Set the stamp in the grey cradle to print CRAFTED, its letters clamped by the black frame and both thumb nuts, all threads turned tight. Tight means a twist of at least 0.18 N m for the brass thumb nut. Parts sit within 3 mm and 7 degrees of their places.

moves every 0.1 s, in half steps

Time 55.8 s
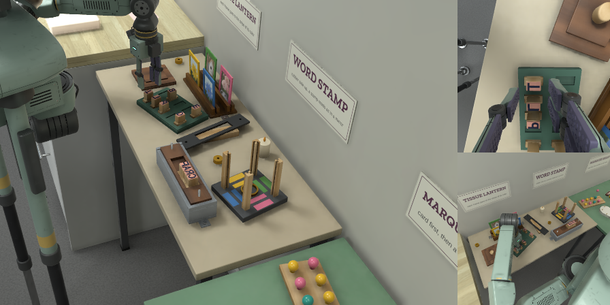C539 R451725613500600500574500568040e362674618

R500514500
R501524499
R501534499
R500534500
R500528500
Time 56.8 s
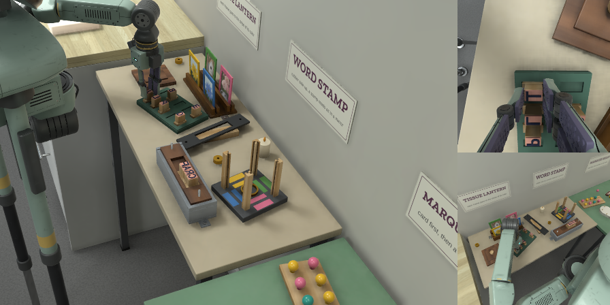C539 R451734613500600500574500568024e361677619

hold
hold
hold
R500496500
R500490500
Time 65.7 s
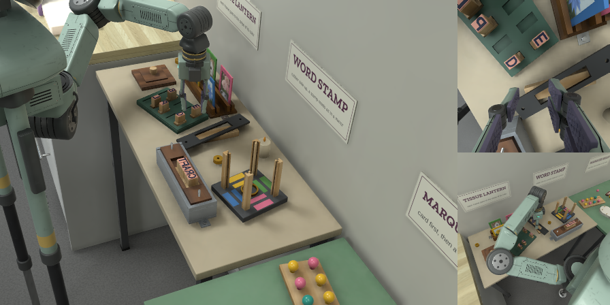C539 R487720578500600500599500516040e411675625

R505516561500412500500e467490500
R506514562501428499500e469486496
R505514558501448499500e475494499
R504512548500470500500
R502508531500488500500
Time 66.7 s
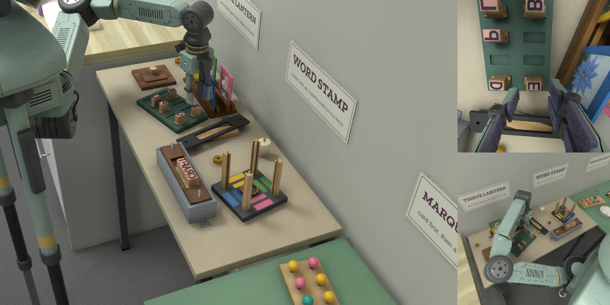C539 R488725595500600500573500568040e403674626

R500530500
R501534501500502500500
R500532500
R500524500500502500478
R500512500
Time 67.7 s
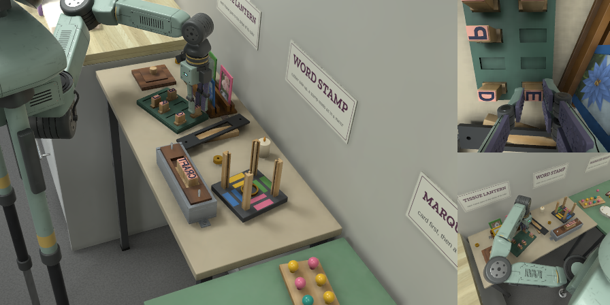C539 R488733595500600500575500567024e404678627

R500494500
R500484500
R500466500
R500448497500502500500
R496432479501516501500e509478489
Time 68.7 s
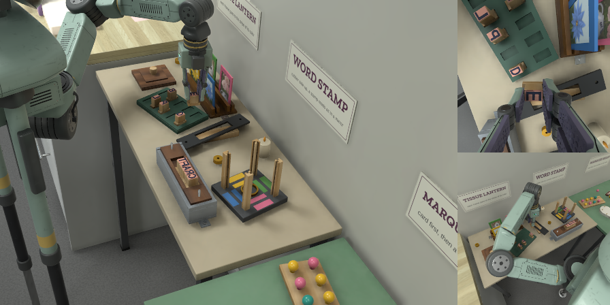C539 R486714582498600500599502516024e411674625

R492488445500596503500e549528503
R492488445500596503500e551524499
R493490446500594503500e540500490
R493490446501596504500e536492486
R493492446503594503500e541500486
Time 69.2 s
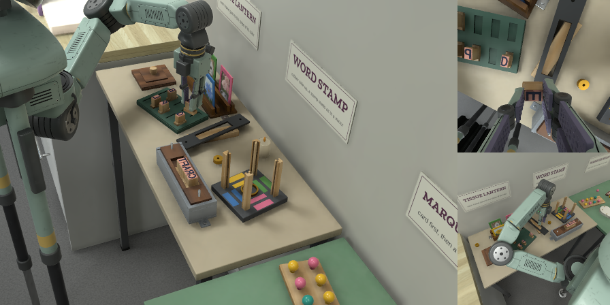C539 R484711567497600503575505434024e423677624

R493494446501594501500e534494484
R493496446501594501500e537494484
R492498445501596501500e543504484
R492500445503596500500e536496483
R493502446503594500500e537500481
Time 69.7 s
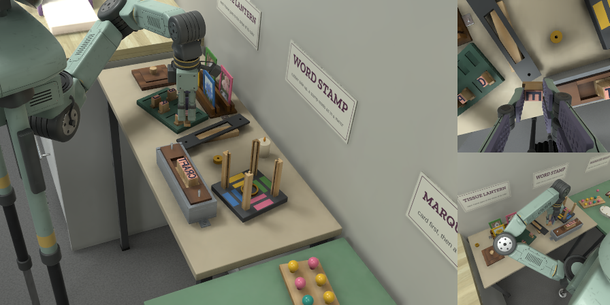C539 R482710553500600507500507400024e433677619

R492500445503596500500e539502480
R495502445501594499500e535502481
R493504440501596499500e540506479
R492504439501592499500e539502477
R492506436501578499500e533492474
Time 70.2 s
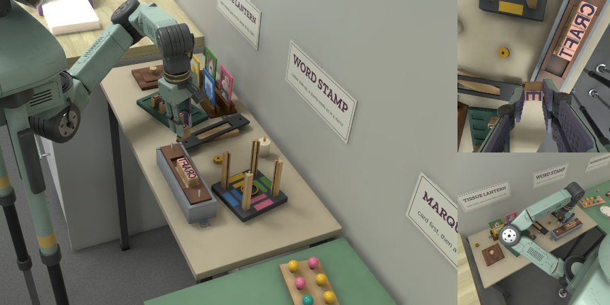C539 R480711538507600507424510436024e443677614

R491506435501560499500e535490470
R493506446500536500500
R496504463499516501500
hold
R499500496499500499500
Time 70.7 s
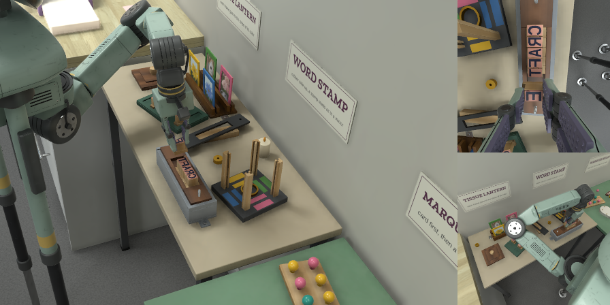C539 R479712526509599504408510461024e450675608

hold
hold
R500508500
R500514500
R500520500
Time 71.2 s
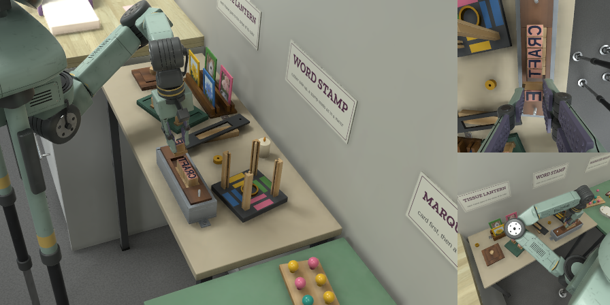C539 R479713526510599504409511461024e450676608

R500524500
R499526501
R499526501
R500522500
R500518500
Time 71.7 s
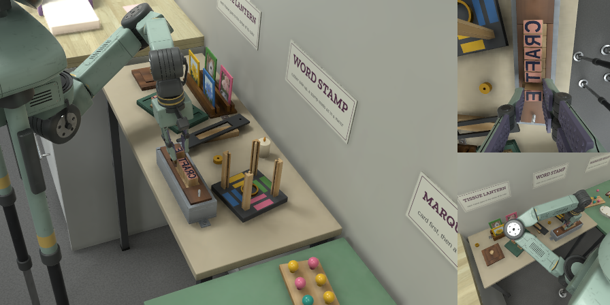C539 R479719526510599504409511460024e450678609

R500512500
R499508499
R500508497498500504500
R503508497497500508500
R504510499495500510500
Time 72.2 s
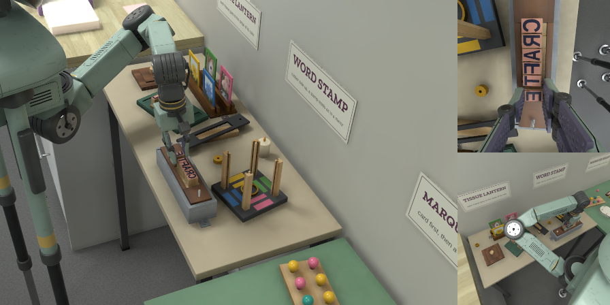C539 R479723526507600503409508460024e451680609

R504510499495500510500
R504508499497500508500
R503506500497500506500
hold
R500504500499500501500
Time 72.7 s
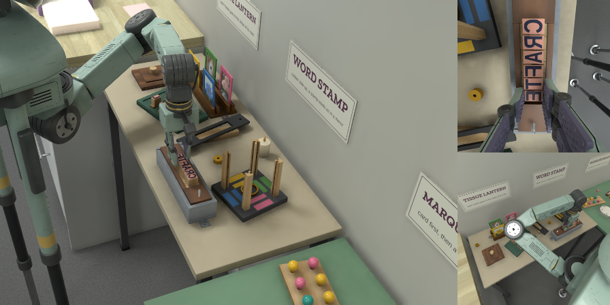C539 R480724526501600500408501460024e452683610

hold
hold
R500502500500500500516
hold
hold
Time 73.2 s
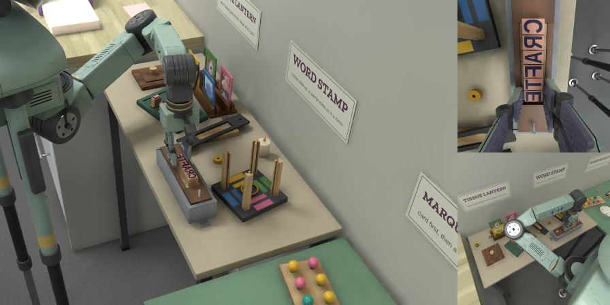C539 R480724526500600500408500460031e452683610

hold
hold
hold
R500494500
R500484500
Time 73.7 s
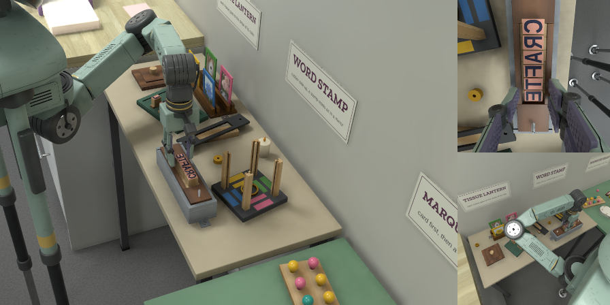C539 R480724526500600500408500460040e452683610

R500470506500492500500
R499456517500482500500
R499460528500460500500
R497478535500434500500
R499494537500416500500
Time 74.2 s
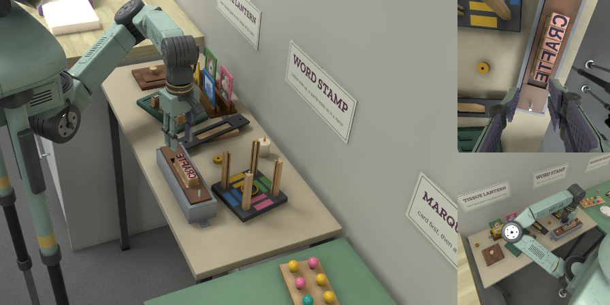C539 R480716532500600500428500431040e445676612

R499500534500410500500e447466517
R499500531500408500500e466490516
R498500530500410500500e471498516
R498500530500410500500e477506516
R498500530500408500500e471496513
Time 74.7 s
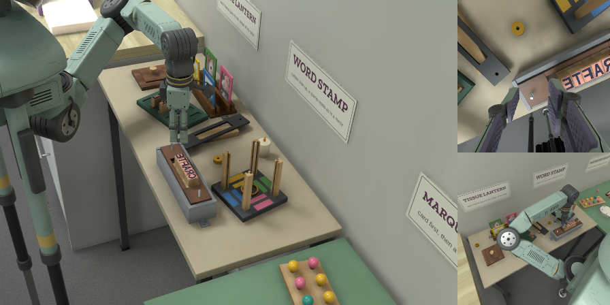C539 R479715540500600500502500400040e435672616

R499500531500408500500e475504515
R499500531500410500500e467494512
R498502530500410500500e470498512
R498502530500410500500e469494510
R500502530500410500500e476502512
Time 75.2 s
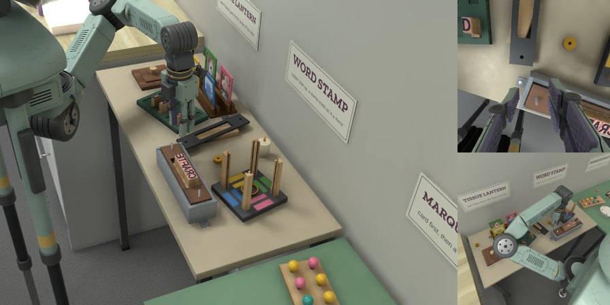C539 R479716548500600500575500434040e427672619

R500502530500408500500e473498509
R498504530500406500500e474504510
R498504530500408500500e470500509
R499504531500408500500e462484503
R499504531500408500500e451466494
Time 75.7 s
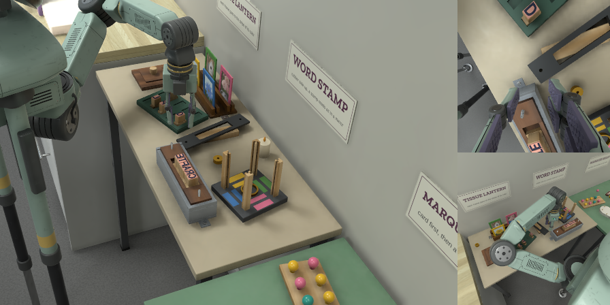C539 R478717555500600500600500502040e419671622

R497506535500410500500e458482501
R496510542500412500500e459494506
R497516561500430500500e446494507
R496522583500462500500
R494526593500486500500
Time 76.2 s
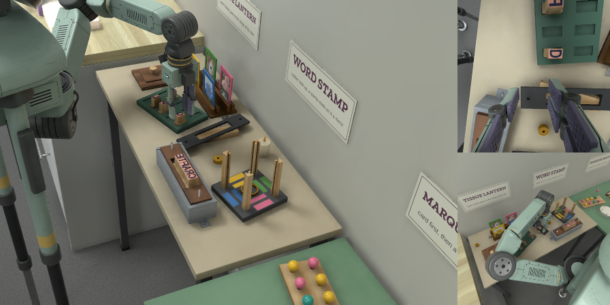C539 R477721572500600500577500564040e405669623

R496526586
R498520565
R497514544
R498508524
hold
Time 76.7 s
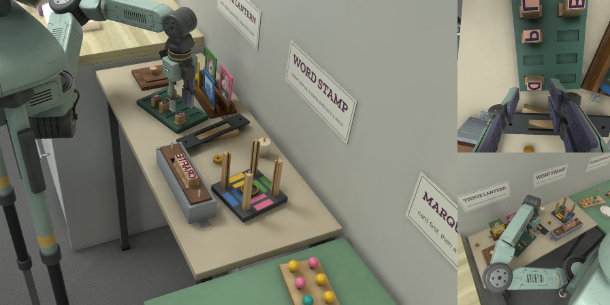C539 R477725585500600500577500564040e397675626

R501500501
hold
hold
R500508500
R500520500
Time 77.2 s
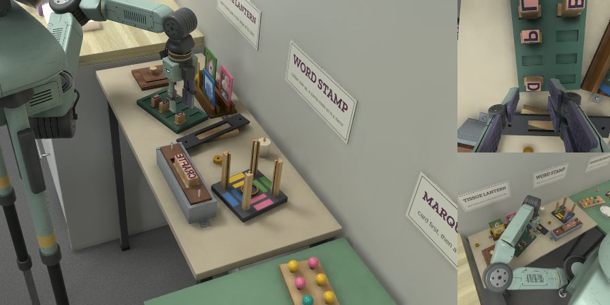C539 R477725585500600500577500563040e397675626

R500530500
R500534500
R500532500
R500524500500500500478
R500512500
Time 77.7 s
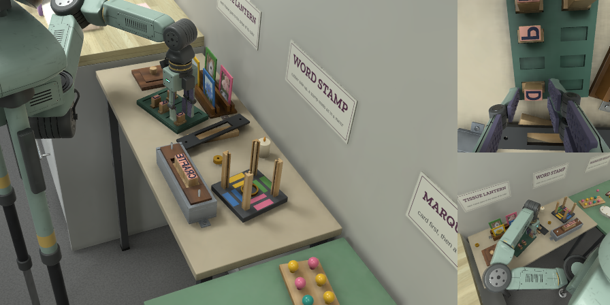C539 R477733585500600500577500563037e397677628

hold
hold
hold
hold
hold
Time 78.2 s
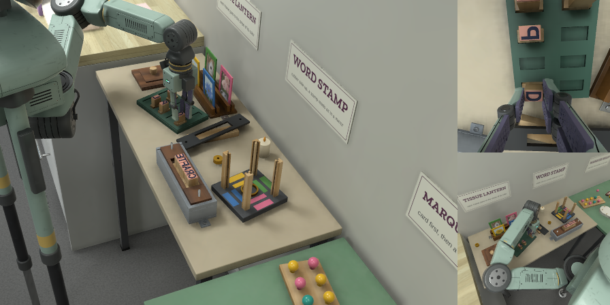C539 R477734585500600500577500564024e397677628

R500494500
R500484500e500500500
R500468500e500494497
R500452497500502500500e502486493
R499436484500516500500e510480490
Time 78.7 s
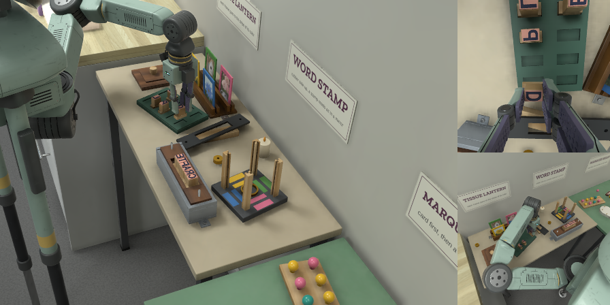C539 R477726585500600500578500562024e397676627

R500428470499536501500e523482492
R500444459500560503500e540498498
R500466453500580503500
R500480453500592503500
R500486456498592504500
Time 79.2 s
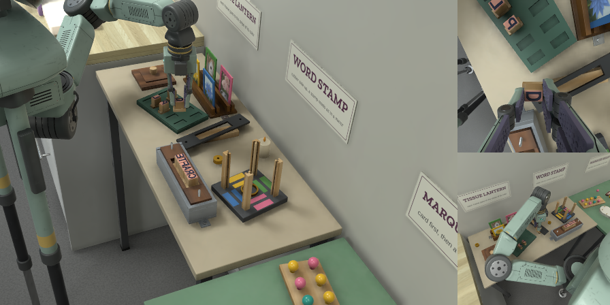C539 R477714574499600500600501503024e407676627

R500488459500592506500
R501488458501592504500e548504493
R501490458501592501500e544500489
R499490458501592501500e537492487
R500492456501592501500e539492486
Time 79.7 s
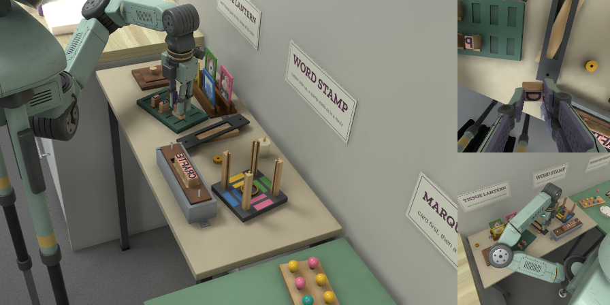C539 R477711563497600504569505427024e420678625

R500494456501592501500e541496486
R500496456501592501500e536492483
R501496458501592501500e540500484
R500496456503594500500e535492481
R501500458503590500500e536498483
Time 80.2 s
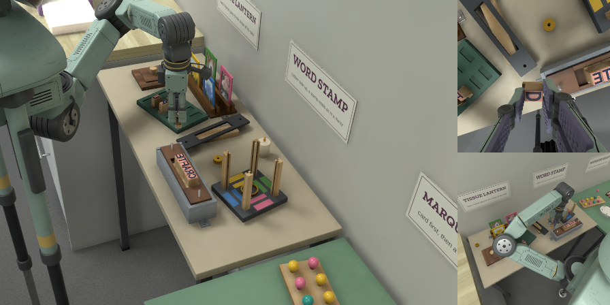C539 R477710552500600507500507400024e430676620

R500502456503592500500e536500483
R501502455501592499500e532500484
R500502453501594499500
R500504453501590499500e539510483
R500506448501580499500e533498480
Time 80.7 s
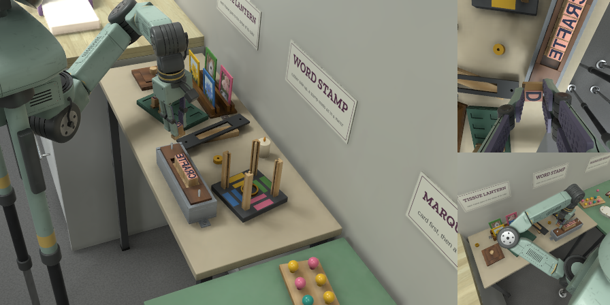C539 R477711540507600506427509433024e440677616

R500508445500566497500e536498474
R500506453500540497500
R501506469500518500500
R501502483
R500500494
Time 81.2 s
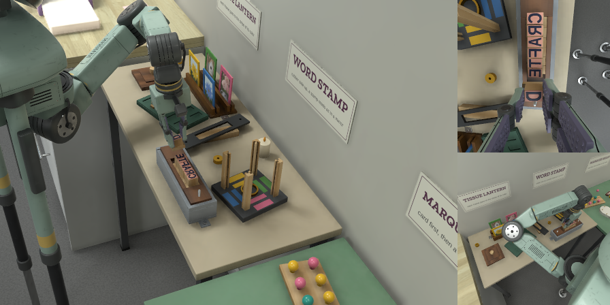C539 R477712530510599505409511461024e447676611

hold
hold
hold
R500506500
R500514500
R500520500
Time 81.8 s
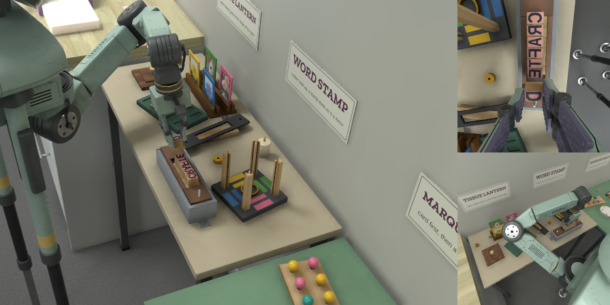C539 R477713530509599504409510460024e447677611

R500524500
R501526499
R501526499
R501522499500502500500
R500518497
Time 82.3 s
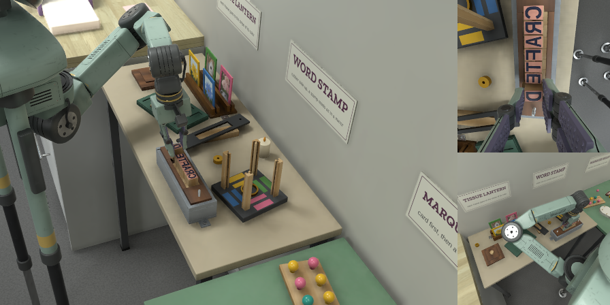C539 R477720530509599505409510461024e448680612

R499512499
R499508499499500501500
R500508500497500503500
R501508501496500507500
R503510503495500510500
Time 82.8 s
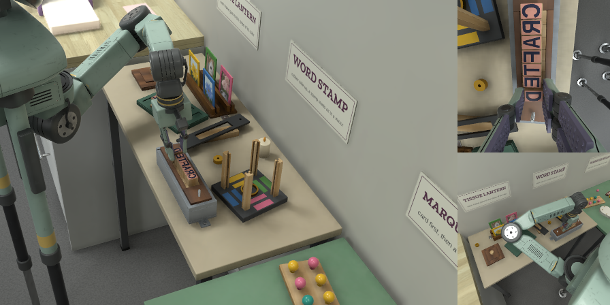C539 R477722530508600503408509461024e448682613

R503508503497500511500
R503508500497500508500
R503506500497500506500
hold
hold
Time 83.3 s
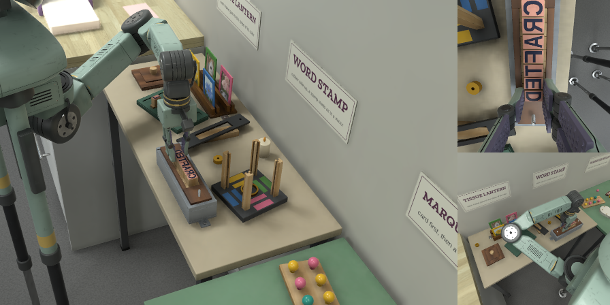C539 R478724530500600500408500461024e449685613

hold
R500502500500500500516
hold
hold
hold
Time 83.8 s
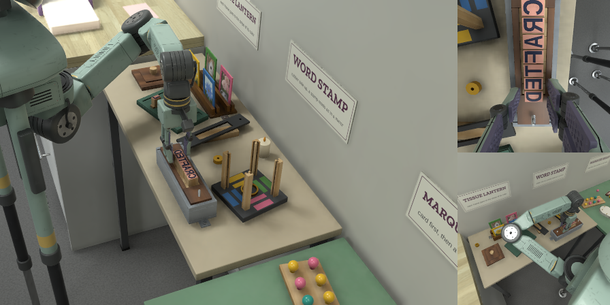C539 R478724530500600500408500461040e449685613

hold
hold
R500494500501500499528
R500486500
R503470506
R507456513499504501500
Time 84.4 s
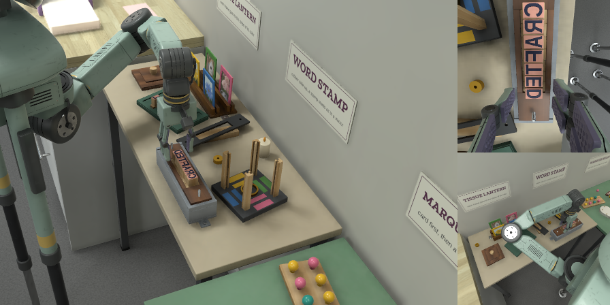C539 R478721530501600500408501461056e449683613

R519458535499520501500e481490509
R535478561500544500500e460488521
R544496579501564501500e451494530
R547506585501580501500e454502530
R547514585501586499500e457506527
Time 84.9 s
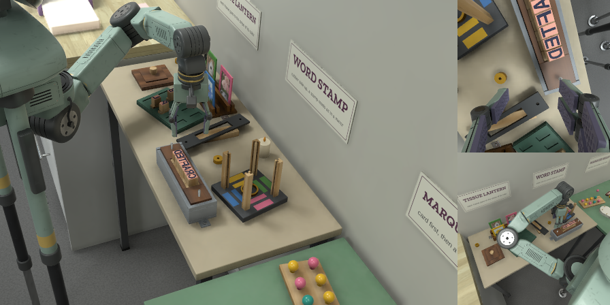C539 R487716545500600500400500502068e440682618

R547522585501588499500e457502524
R545526581501586499500e467508520
R543532578501586499500e475514518
R539534568500572500500e480512513
R535532561500554500500e481502509
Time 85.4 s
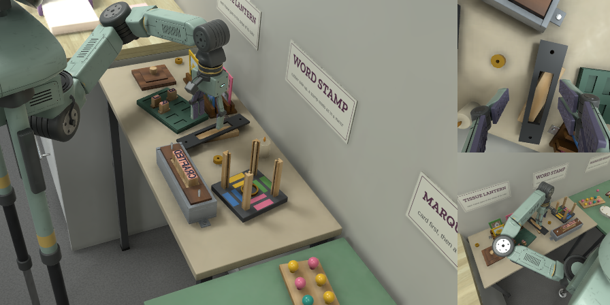C539 R497722564500600500424500565068e432684623

R525526548501532499500e487504507
R517518530501514499500e491504505
R509510516501504499500e497506503
hold
hold
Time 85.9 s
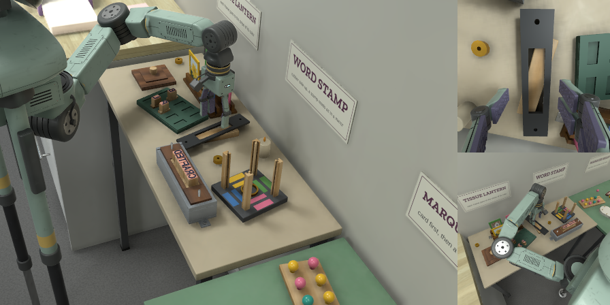C539 R502727574500600500439500579068e430685624

hold
R499510501
R496522501
R496536501500502500500
R497540503
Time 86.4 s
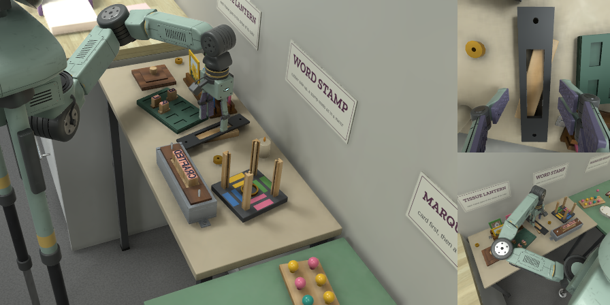C539 R502731574500600500439500579068e429687625

R497536503
R499528501500500500473
R500514500
hold
hold
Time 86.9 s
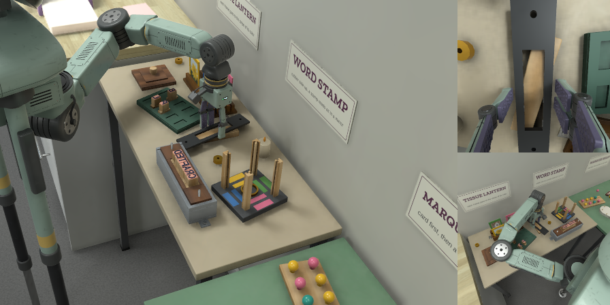C539 R501737574500600500440500580053e429690626

hold
hold
hold
hold
hold
R500492500
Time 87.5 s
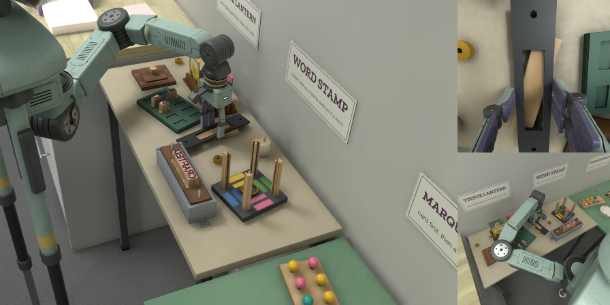C539 R501737574500600500440500580049e429690626

R499480499
R499458496500498500500
R498440489500494500500
R491424473500480500500
R485418454500462500500
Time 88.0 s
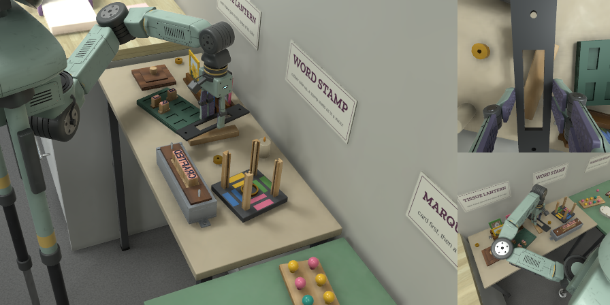C539 R501726571500600500435500576049e429684624

R478420436500442500500
R474434423499430501500
R473460410499426501500e524458467
R468484401499426501500e543490473
R468504398500426500500e552504476
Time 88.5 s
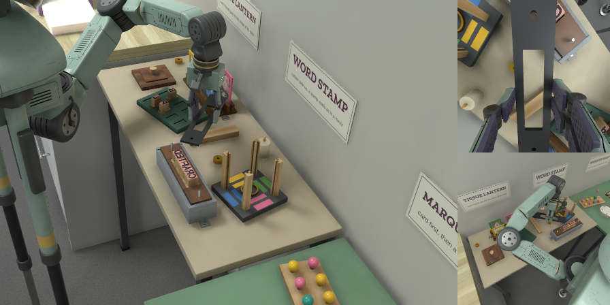C539 R495712553500600500405500532049e434671615

R466512400500426500500e557510474
R468520398497426500500e558508468
R471522404497432500500e556508464
R474520417499450501500e554508464
R475516430499468501500e553518466
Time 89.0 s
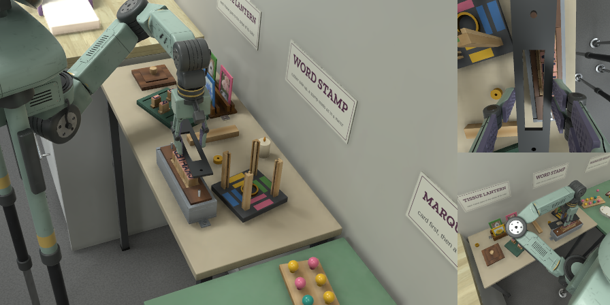C539 R486716526500600501406500467049e449672606

R483512450499484499500e539514474
R490508471499494499500
R496504487
R499500496
hold
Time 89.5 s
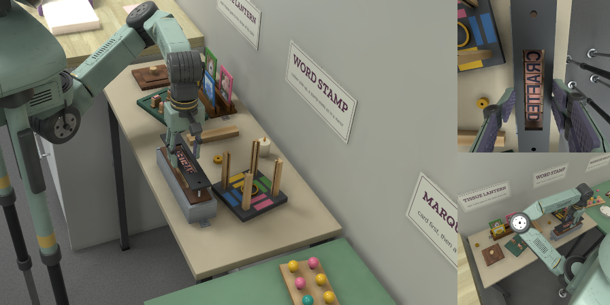C539 R483718518500600500408500460049e454674602

hold
R501506501
R503512500
R500514500
R500512500
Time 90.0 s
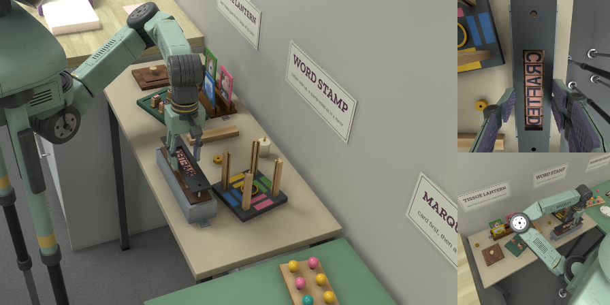C539 R483720518500600500408500460049e455674603

R500512500
R500512500
R500512500
R500510500
R500506500
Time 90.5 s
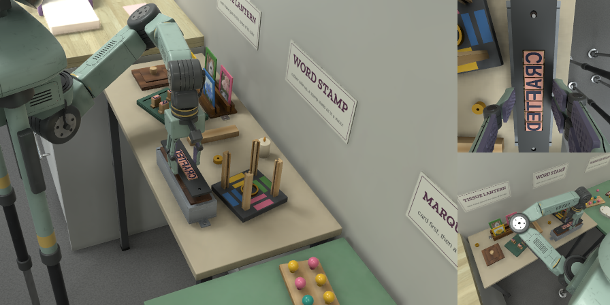C539 R483723518500600500408500460049e455676603

hold
hold
R500506500
R500512500
R500516500
R500514500
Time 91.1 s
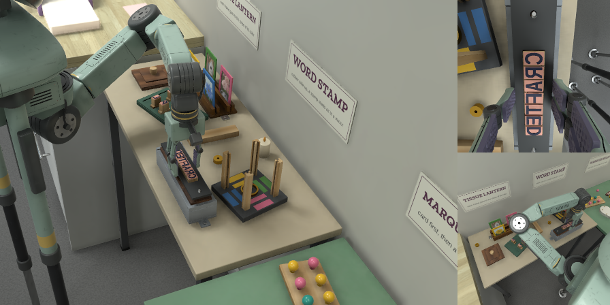C539 R483725518500600500408500460049e455676603

R500512500
R500508500
R500504500
hold
R500502500
hold
